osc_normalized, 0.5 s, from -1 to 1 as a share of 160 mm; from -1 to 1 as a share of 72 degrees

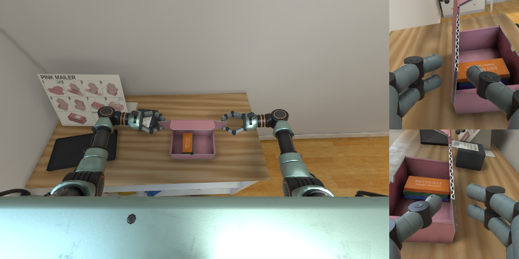R 505 -147 165, 8 96 -27, 98 -3 20, 24, tips 0 -21 146, 12 20 146, -12 20 146. L 508 164 164, 4 -96 -29, -98 2 -20, 24, tips 0 21 146, 12 -20 147, -12 -20 146. Base. Head 0 60. Camera 121 0 770, 50 0 -86, 0 -100 0

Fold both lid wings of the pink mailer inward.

[-0.007, 0.012, -0.005, 0.000, 0.000, 0.000, 0.94, 0.000, 0.050, 0.000, 0.000, -0.038, 0.000, 0.000, -0.038, 0.000, -0.002, -0.013, -0.004, 0.000, 0.000, 0.000, 0.95, 0.000, -0.049, 0.000, 0.000, 0.047, 0.001, 0.000, 0.033, 0.002, 0.000, 0.000, 0.000, 0.000, 0.000]
